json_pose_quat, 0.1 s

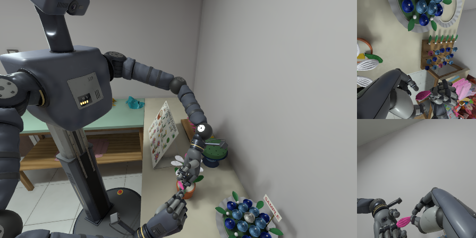R 571 -106 309, 17 98 0, 63 -11 77, 0, tips 15 40 123, 17 54 125, 7 44 66, -10 42 59, -22 41 54. L 554 -58 302, -29 -96 -3, -23 4 97, 18, tips 15 -24 125, 15 -70 126, 7 -44 75, -10 -40 66, -22 -39 59. Base. Camera 664 -408 802, -30 79 -53, 92 38 5
{"right": {"position": [0.571, -0.106, 0.309], "rotation": [0.183, -0.300, -0.641, -0.682], "gripper": 0.000, "thumb": [0.015, 0.040, 0.123], "index": [0.017, 0.054, 0.125], "middle": [0.007, 0.044, 0.066], "ring": [-0.010, 0.042, 0.059], "little": [-0.022, 0.041, 0.054]}, "left": {"position": [0.554, -0.058, 0.302], "rotation": [0.695, 0.694, -0.186, -0.022], "gripper": 0.018, "thumb": [0.015, -0.024, 0.125], "index": [0.015, -0.070, 0.126], "middle": [0.007, -0.044, 0.075], "ring": [-0.010, -0.040, 0.066], "little": [-0.022, -0.039, 0.059]}, "base": [0.000, 0.000, 0.000]}

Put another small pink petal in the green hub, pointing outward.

{"right": {"position": [0.571, -0.106, 0.310], "thumb": [0.016, 0.042, 0.122], "index": [0.017, 0.052, 0.124], "ring": [-0.011, 0.042, 0.058], "little": [-0.021, 0.040, 0.054]}, "left": {"position": [0.554, -0.061, 0.302], "little": [-0.021, -0.039, 0.059]}}
